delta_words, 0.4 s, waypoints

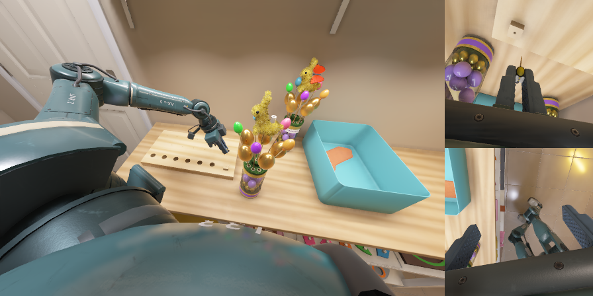R 530 114 -5, 0 100 -1, 15 -1 -99, 110. L 11 461 438, 44 89 -8, 7 6 100, 10. Base. Head 37 46. Camera 599, 0 72 70, 100 0 0

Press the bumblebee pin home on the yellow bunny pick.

R right 0 L right 2 up 86 away 50 tipnear 8 ccw 23 tipleft 10 close 1 B500500500
